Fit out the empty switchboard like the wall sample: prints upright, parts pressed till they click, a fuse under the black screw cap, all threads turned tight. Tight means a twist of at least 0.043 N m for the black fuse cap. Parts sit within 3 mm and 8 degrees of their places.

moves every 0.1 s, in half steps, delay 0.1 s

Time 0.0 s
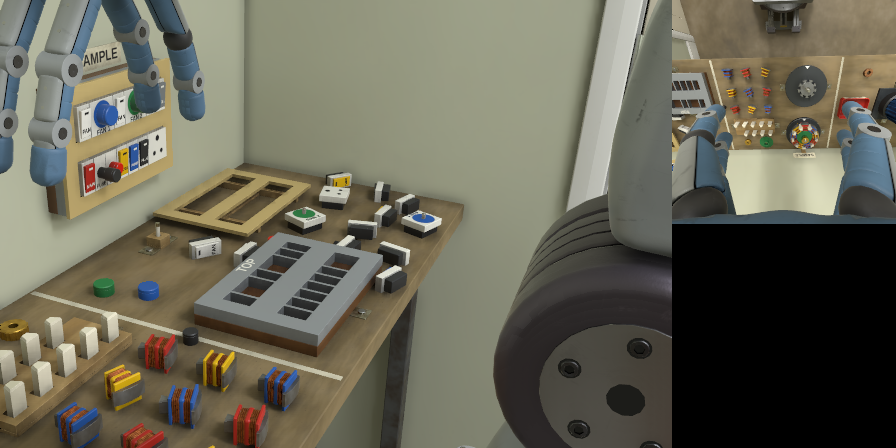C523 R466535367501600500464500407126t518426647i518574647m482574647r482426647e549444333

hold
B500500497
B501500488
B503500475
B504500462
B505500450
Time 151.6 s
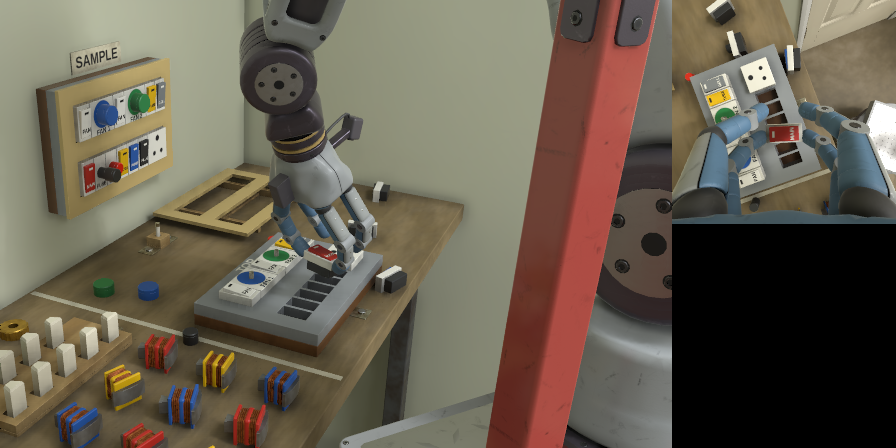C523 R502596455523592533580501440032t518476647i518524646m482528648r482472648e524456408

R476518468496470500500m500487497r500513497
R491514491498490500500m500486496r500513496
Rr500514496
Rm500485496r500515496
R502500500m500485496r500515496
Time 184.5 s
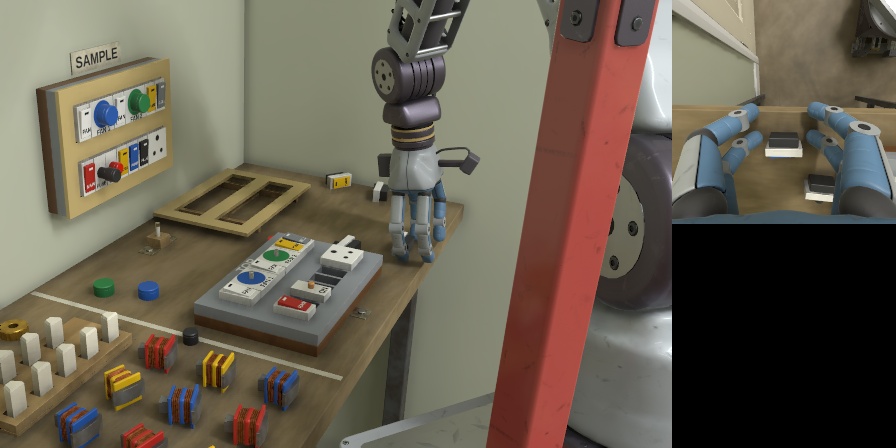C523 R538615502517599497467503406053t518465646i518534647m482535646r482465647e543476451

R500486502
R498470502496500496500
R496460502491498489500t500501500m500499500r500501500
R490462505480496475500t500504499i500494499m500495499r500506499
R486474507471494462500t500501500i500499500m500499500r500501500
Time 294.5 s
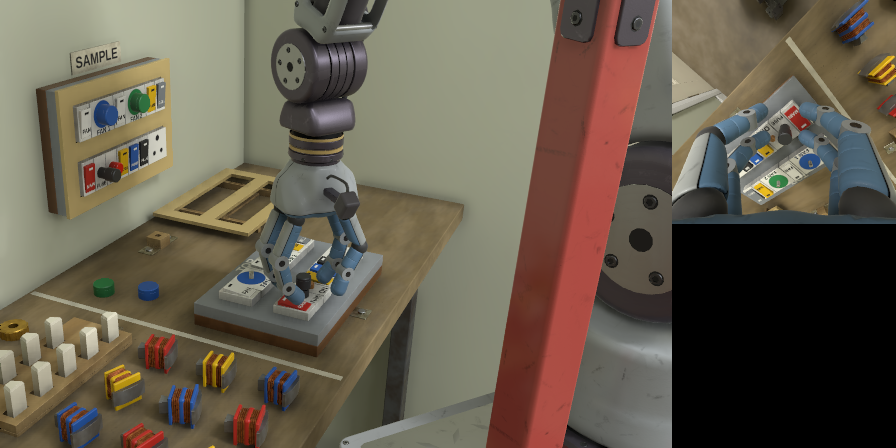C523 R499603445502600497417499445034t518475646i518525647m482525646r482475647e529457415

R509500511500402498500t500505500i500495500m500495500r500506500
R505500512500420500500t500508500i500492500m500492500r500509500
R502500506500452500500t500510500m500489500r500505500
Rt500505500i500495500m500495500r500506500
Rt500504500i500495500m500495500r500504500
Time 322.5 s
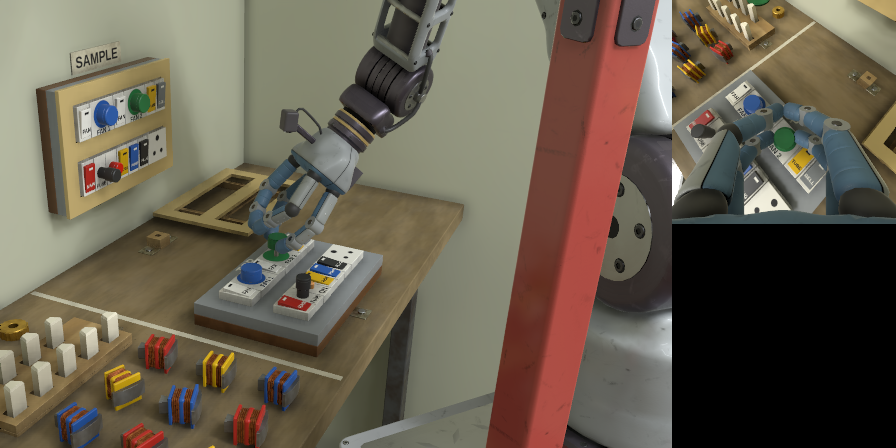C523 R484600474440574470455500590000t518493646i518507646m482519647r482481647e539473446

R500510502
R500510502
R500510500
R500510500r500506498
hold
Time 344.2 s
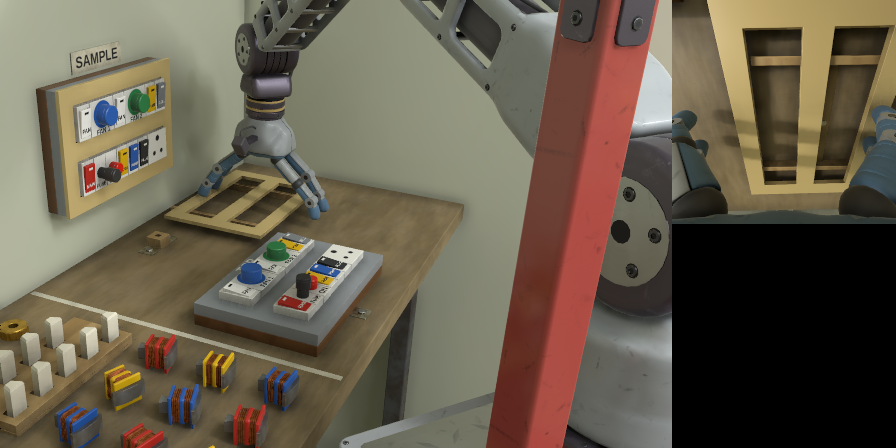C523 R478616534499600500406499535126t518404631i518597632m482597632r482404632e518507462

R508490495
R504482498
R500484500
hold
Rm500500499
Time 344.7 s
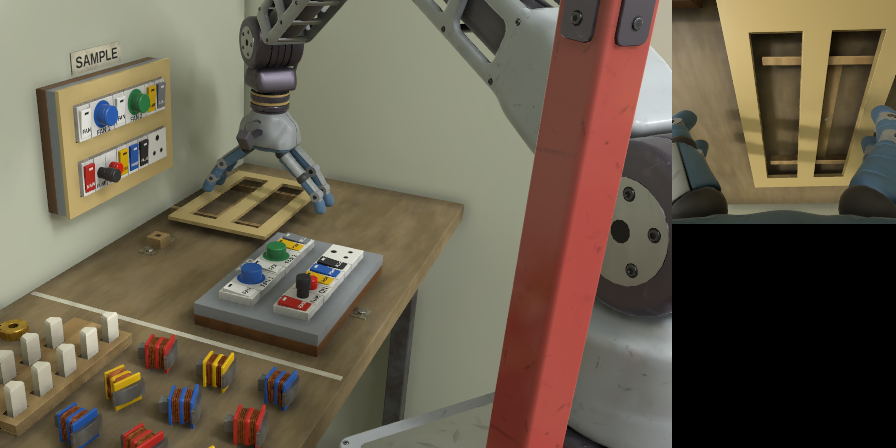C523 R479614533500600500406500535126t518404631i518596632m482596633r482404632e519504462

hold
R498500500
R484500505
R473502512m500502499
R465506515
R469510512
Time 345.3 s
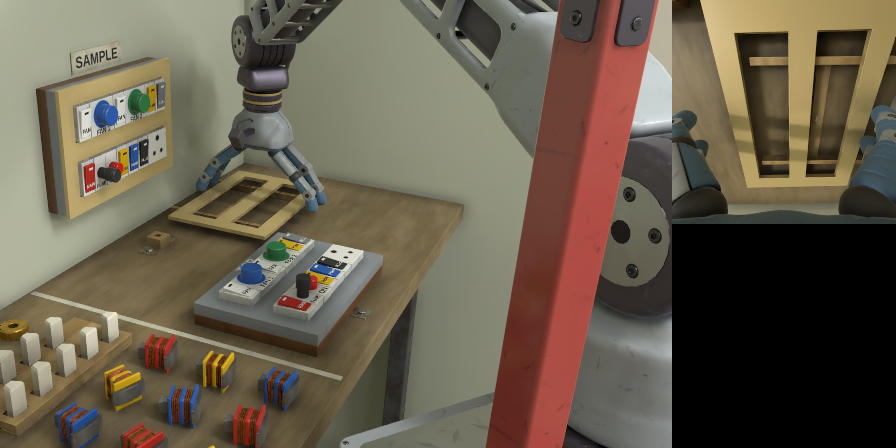C523 R475614535500600500406500535126t518404631i518596632m482595633r482404632e517506462

R478514508
R494520504t500503502i500498501m500498501r500502501
R500518502t500506505i500494504m500494504r500506504
R500516500t500509507i500491506m500491506r500509506
Rt500510507i500489507m500489507r500511507
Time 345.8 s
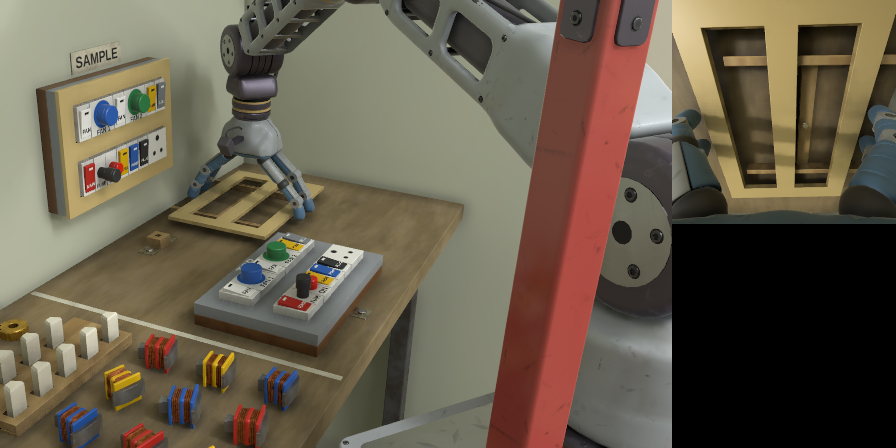C523 R472618536500600500406500535126t518408635i518593635m482593635r482407635e515513463

Rt500507505i500493505m500493505r500507505
Rt500504502i500491505m500491505r500509505
Rt500509504i500482508m500482508r500518508
Rt500514506i500474510m500474510r500526510
Rt500515506m500476509
Ri500477509m500477509
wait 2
R502496500
R502486500
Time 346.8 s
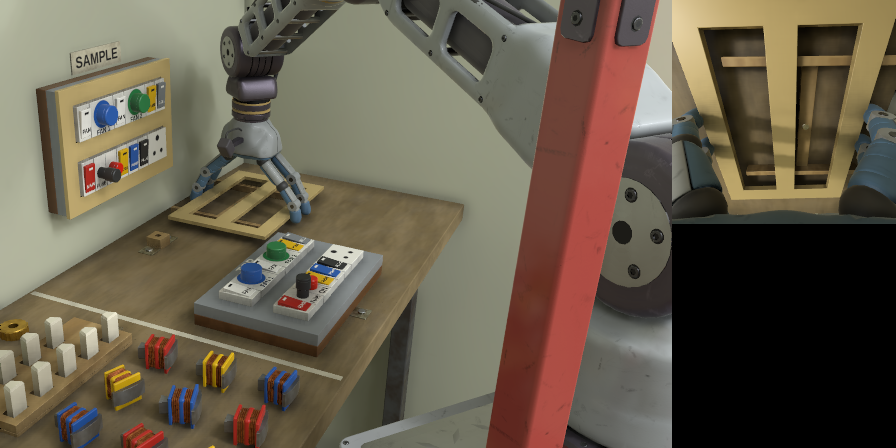C523 R472618536500600500406500535126t518412637i518588637m482588637r482411637e515513463

R500466500
R502450496
R507438479
R513440455
R521452424
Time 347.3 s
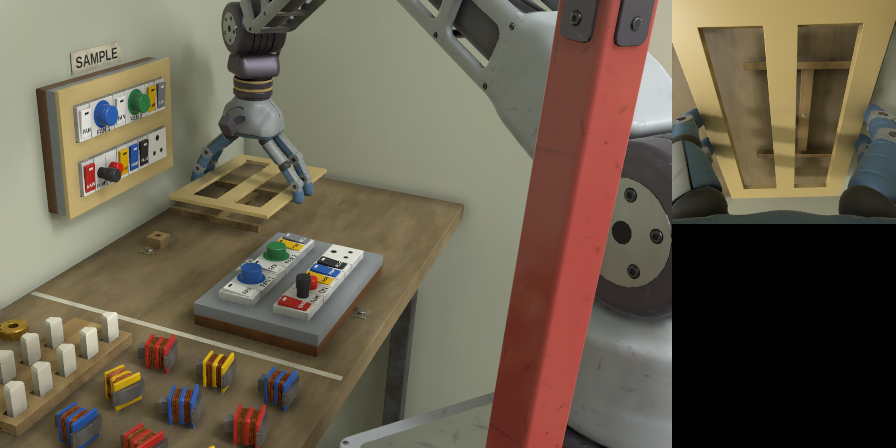C523 R473607533500600500406500535126t518412637i518588637m482588637r482411637e516506461

R527466402
R532476389
R532482387
R534488385498502500500
R532490385
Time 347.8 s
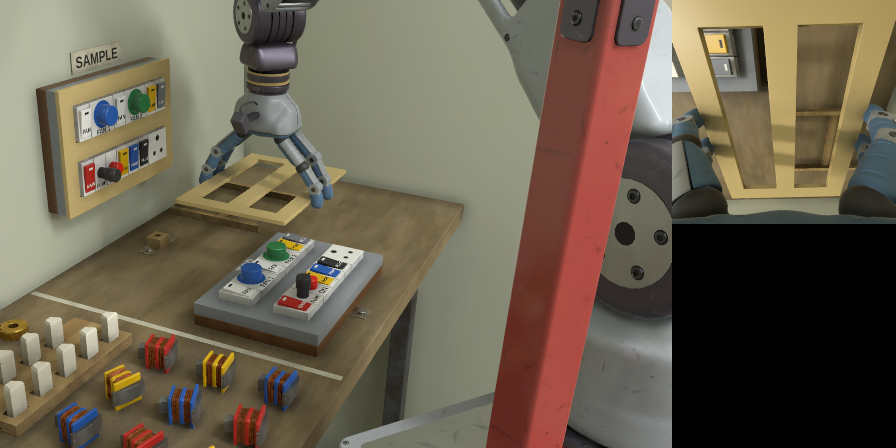C523 R481600508500600501406500535126t518412637i518588637m482588637r482411637e521482446

R532492385
R534494387
R534500387
R532508391498502498500
R526518410
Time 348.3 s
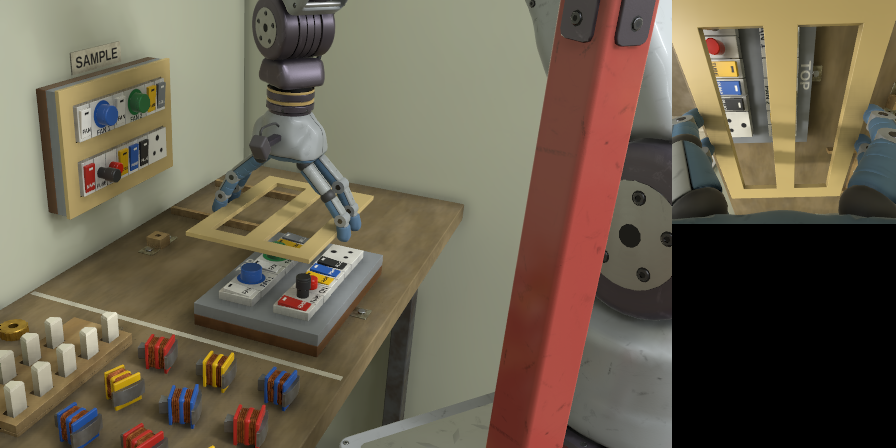C523 R490599478500600500407499536126t518412637i518588637m482588637r482411637e527466430

R518528437
R510534467500500500500
R503532488
R500524498
R498516500
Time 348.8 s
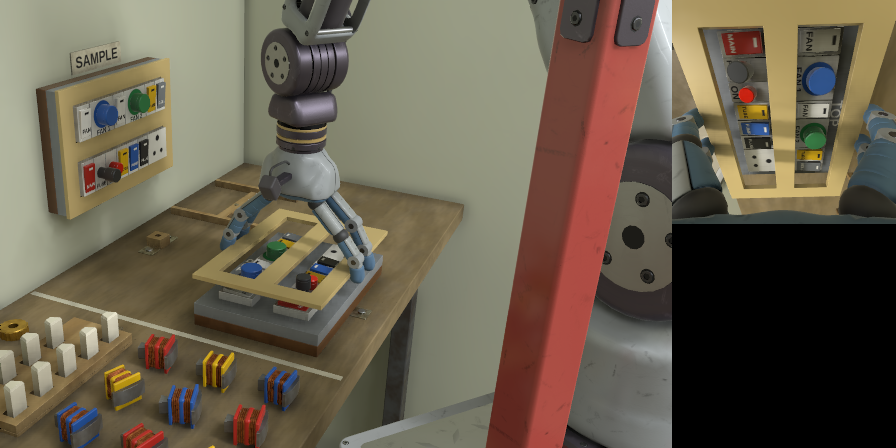C523 R494607467500600500407500537126t518412637i518588637m482588637r482411637e526464426

hold
R500502502
Rt500515507m500478509r500526510
hold
R500500500
R500502496502500500500
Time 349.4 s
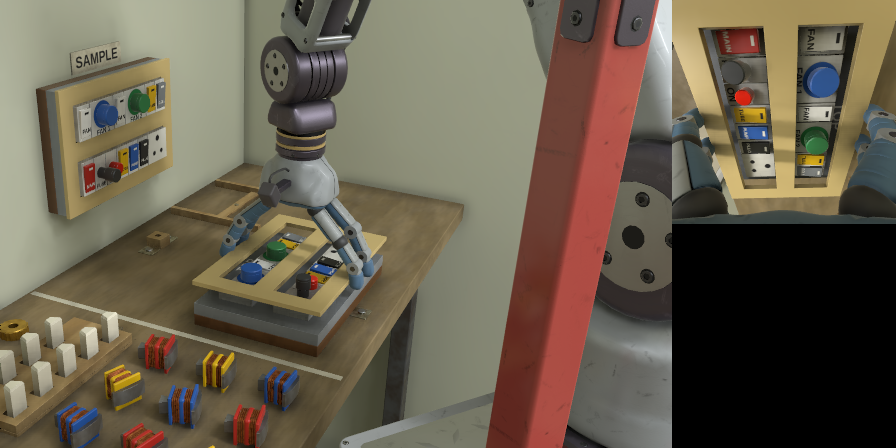C523 R494608467500600500407500537126t518412637i518589637m482588637r482412637e525465428

R500506494504500500500
R500508494504498500500
R500508496
R500508498502500500500
R500508500
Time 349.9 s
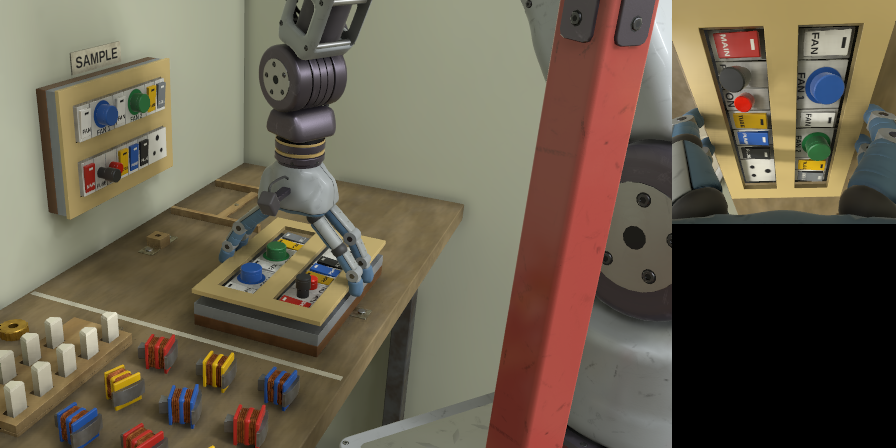C523 R494610466500600502407499536126t518412637i518589637m482588637r482412637e524466428

R500508500
R500508500
R500510500
R500512500
hold
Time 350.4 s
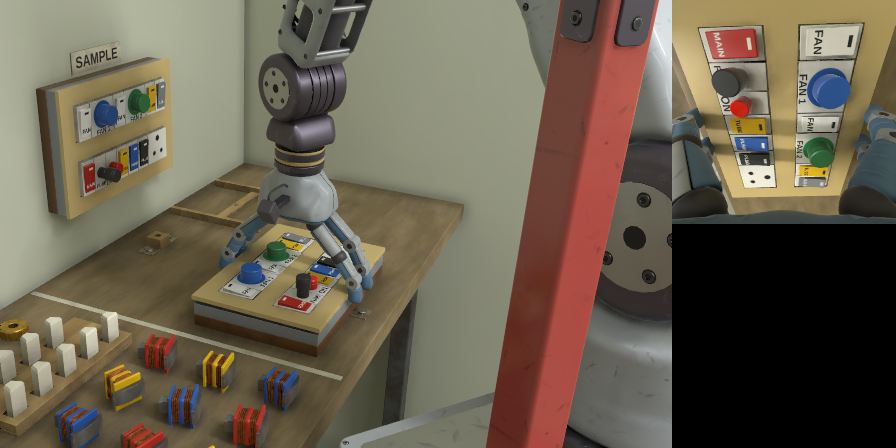C523 R494612466500600503407499536126t518412637i518589637m482588637r482412637e523467429

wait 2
R500500500t500511506i500483508m500483508r500518509
R500498500t500504502i500494503m500495503r500506503
Rt500500499i500501500m500501500r500500499
Rt500500499i500501499m500501499r500500499
Rt500499499r500500499
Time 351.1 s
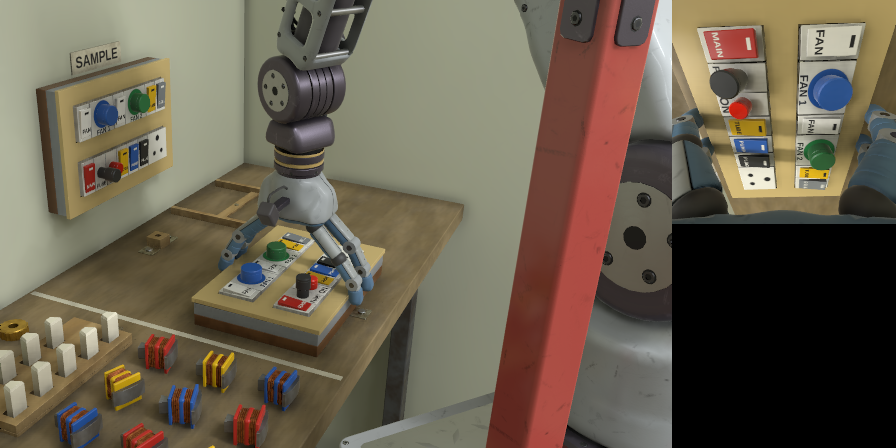C523 R494613466500600503407499536126t519411636i518590636m482590636r482410636e522467429

Ri500500499m500500499r500499500
Rt500497498i500503498m500503498r500497499
Rt500492494i500509495m500509495r500491496
Rt500491493i500510494m500510494r500491494
Rt500498499i500501499m500501499r500499499
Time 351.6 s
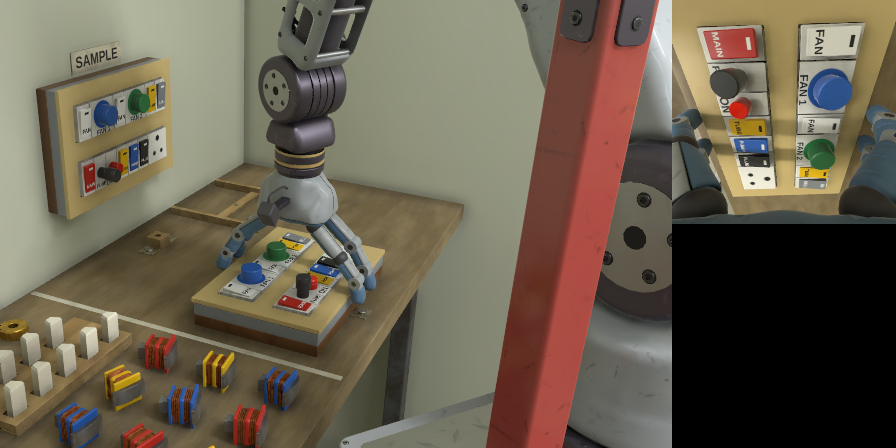C523 R494613466500600503407499536126t519407633i518594633m482594634r482406634e522467429

Rt500498499i500502499m500501499r500498499
Rt500497497i500504497m500504497r500495497
hold
Rt500497498i500503498
hold
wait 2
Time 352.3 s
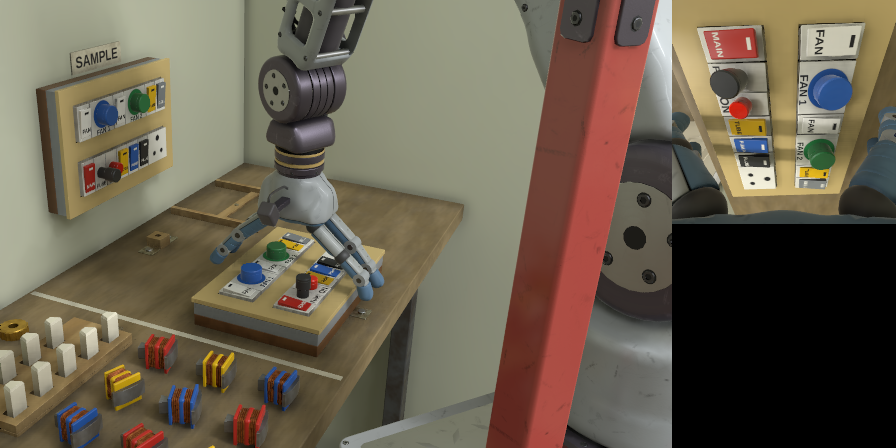C523 R494613466500600503407499536126t519399627i518603628m482601630r482397629e522467429

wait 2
R500490500498500500500
R500482500t500502501i500498501m500498501r500502501
R500476502498500500500t500506504i500494504m500494504r500506504
R500476502498500500500t500509507i500490506m500491506r500510506
R500476502496500500500t500510509i500489507m500489507r500511507
R500478502t500511509i500488508m500489508r500512508
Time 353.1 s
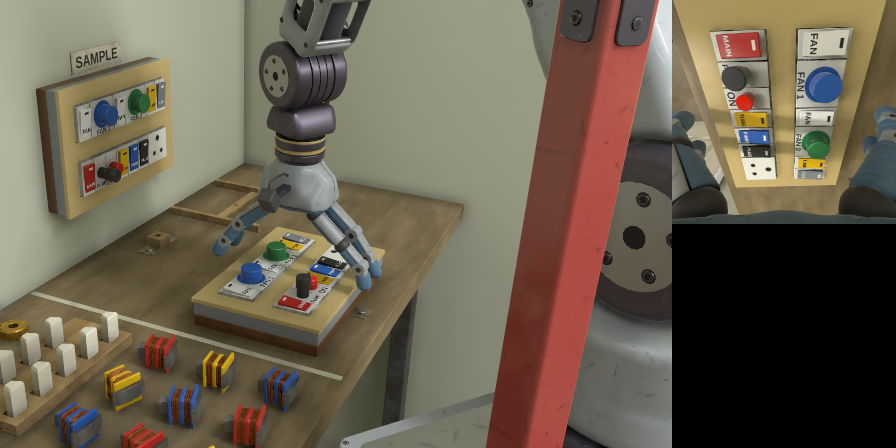C523 R494608466500600501407500536126t519404631i518597632m482595633r482403632e525465427

Rt500511508i500489508m500491506r500511507
R500494500t500511507i500489507m500490506r500510506
Rt500511507i500489507m500490506r500510506
Rt500509505i500489505m500489505r500510506
Rt500508503i500494503m500490504r500511504
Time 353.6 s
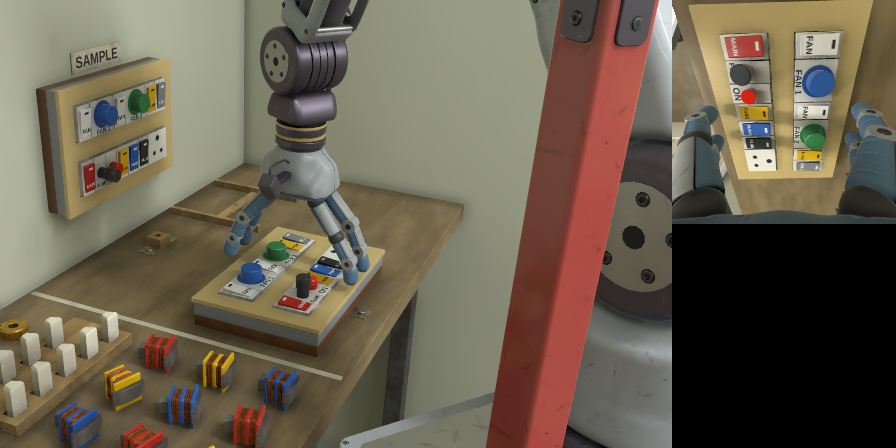C523 R494605466500600500407500536126t519421644i518580643m482580643r482419643e526464426

Ri500495502m500496502r500504503
Rt500498500i500496501m500497501r500503501
Rt500498499m500498500r500502500
Rt500501500
Rt500504502i500493502m500493502r500506502
Rt500516504i500476504m500477504r500522505
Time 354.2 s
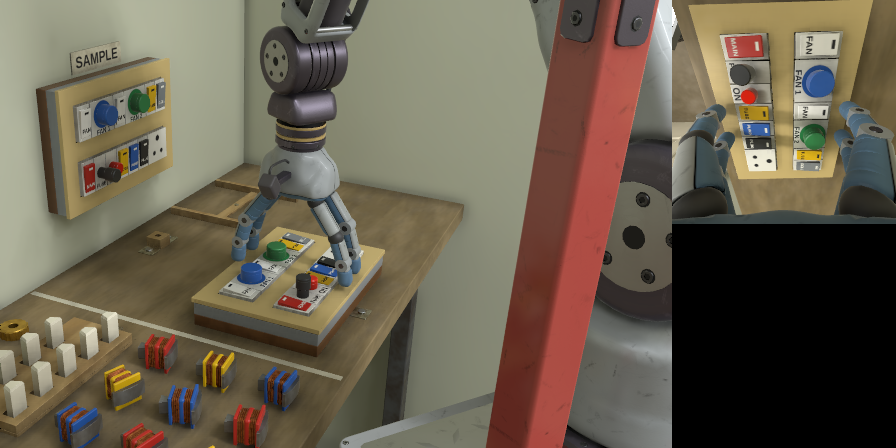C523 R494605466500600500407500536126t519427647i518570647m482570647r482430647e526464426

R500502500t500501500i500501500m500499500r500501500
R500508500t500507501i500491502m500490502r500511502
R500514500t500493497i500513496m500514496r500488496
R500516500i500509497m500510497
R500520500i500510497m500512497r500489497
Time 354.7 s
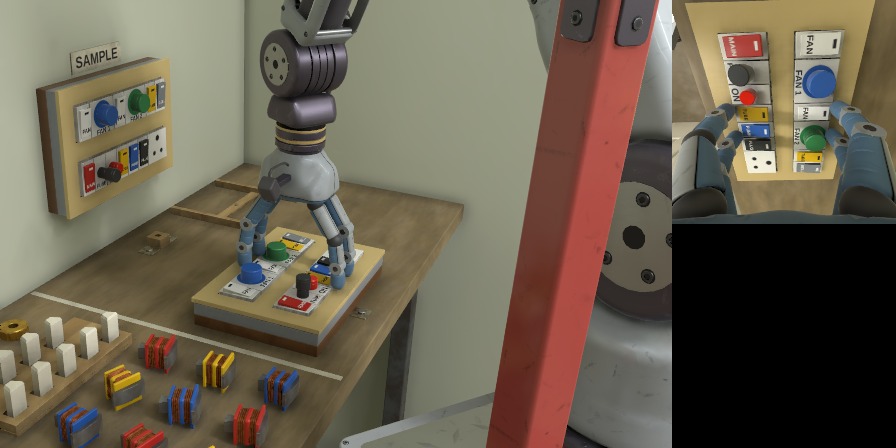C523 R493606466500600500407500536110t518436649i518562649m482561649r482438649e526464426

R500520500i500504499m500504499r500494498
R502526500t500498499i500502499r500495498
R502530500
R502536500i500502499
hold
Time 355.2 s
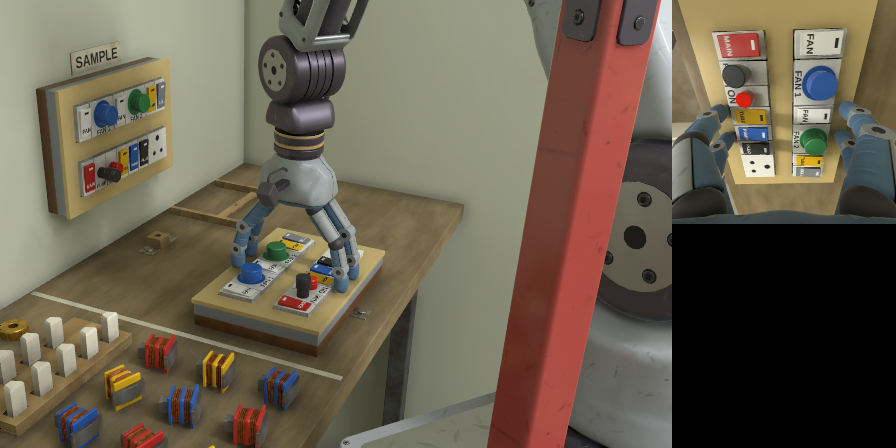C523 R493608466500600500407500536124t519430646i518569646m482571646r482429646e524465428

Ri500503500r500498500
R504536498t500501501
Rr500498501
R504534498r500499501
R504526498
R504514500t499501501i500504500
R504492500
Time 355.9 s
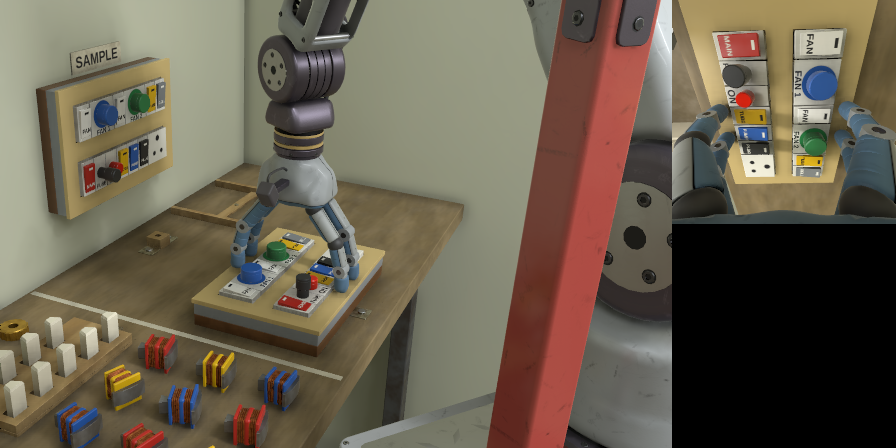C523 R493608466500600500407501536124t519430646i518570646m482571646r482430647e525465427

R506466500t499499501i500505500m500501501r500496500
R512436495t500495500i500505499m500504500r500495499
R520418493t501495499i500502500r500497500
R531408488r500499500
R537408485i500499500r500501500
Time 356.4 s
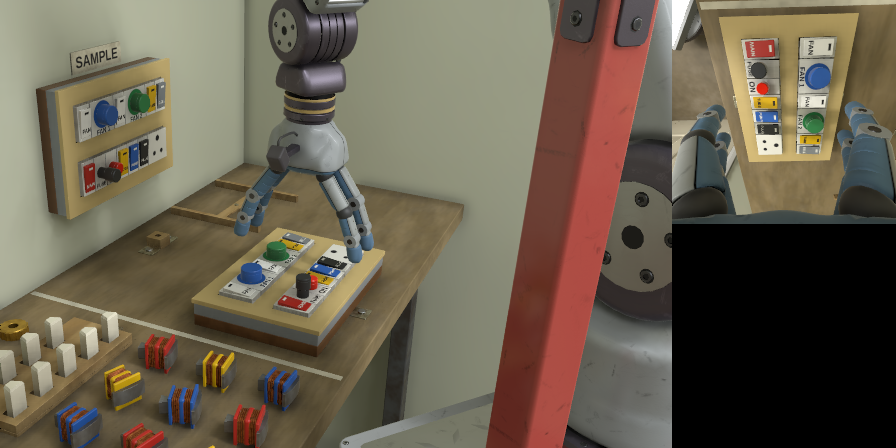C523 R497595465500600500407500536126t518426647i518576646m482575646r482424646e531459421

R533424486i500499500
R525448490
R514472495
hold
hold
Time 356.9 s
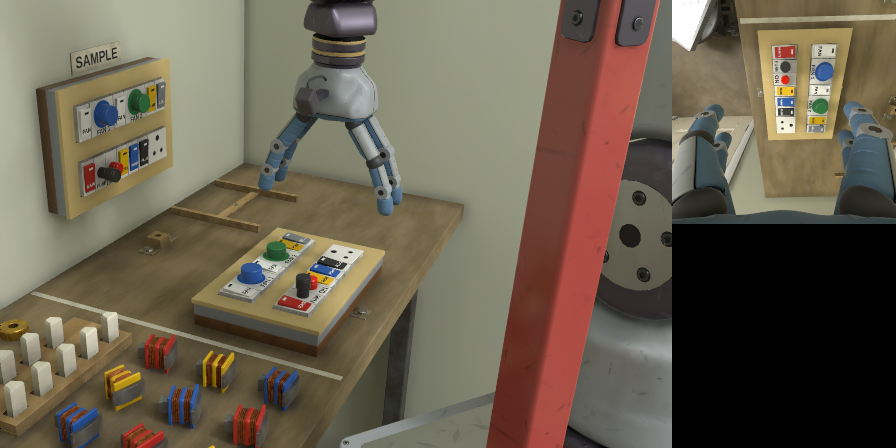C523 R503580462500600500407500536126t519425646i518575646m482575646r482425646e543451408

hold
hold
hold
hold
hold
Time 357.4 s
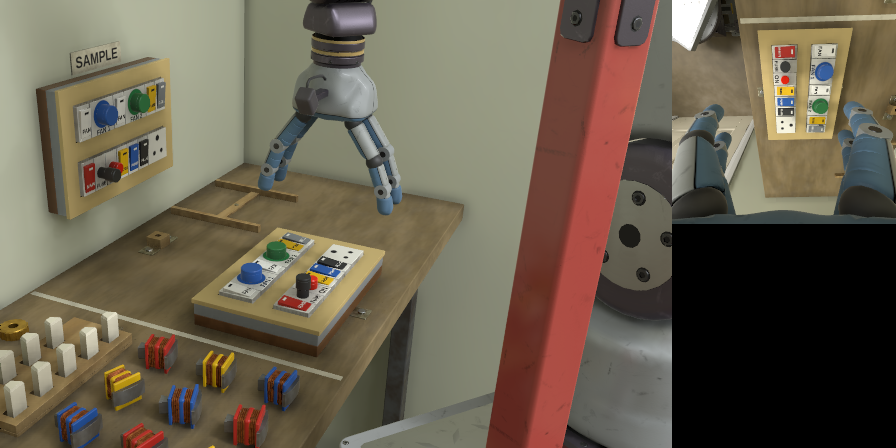C523 R503580463500600500407500536126t519425646i518575646m482575646r482425646e543451408

hold
hold
hold
hold
hold
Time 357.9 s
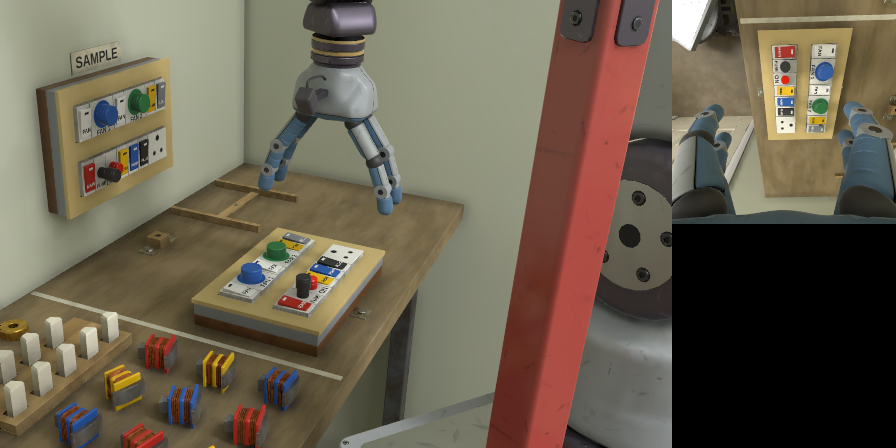C523 R503580463500600500407500536126t519425646i518575646m482575646r482425646e543451408

done
